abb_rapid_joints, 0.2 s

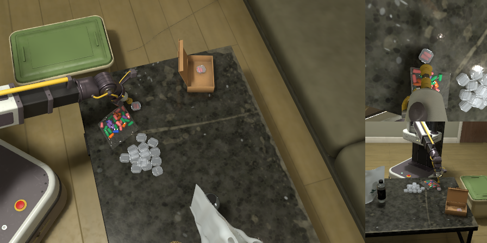R joints -57 73 72 72 0 -49 149, 420 563 64, 22 34 -92, 98 -8 21, 40. Torso joints 345. Camera 917 -32 1359, -19 42 -89, 88 47 4
MoveAbsJ [-56.7,72.9,71.7,71.7,0.0,-49.2,149.0], vmax, fine, tool0;
g_MoveTo 40.0;
Set_torso [344.9];

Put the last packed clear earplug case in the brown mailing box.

MoveAbsJ [-56.8,73.3,83.4,83.4,-0.3,-54.7,149.2], vmax, fine, tool0;
